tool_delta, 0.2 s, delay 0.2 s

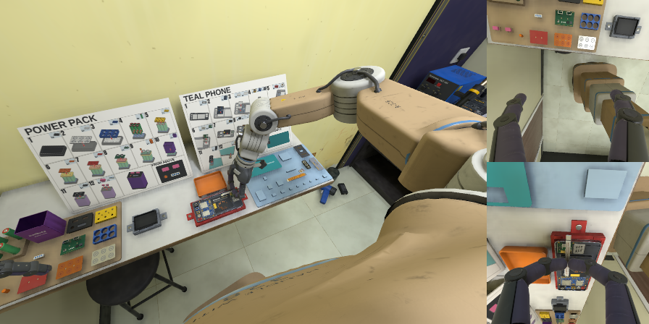R -36 577 351, -28 95 -12, 38 0 -93, 0, tips 0 -9 130, 0 8 131. L -422 383 34, 0 100 0, 86 0 51, 126, tips 0 75 146, 0 -74 147. Base. Head -30 50. Camera 618, 0 77 64, 100 0 0

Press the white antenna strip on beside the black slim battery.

R459504526500499500499t500502499i500497498 L500499500500500500500 B500500500
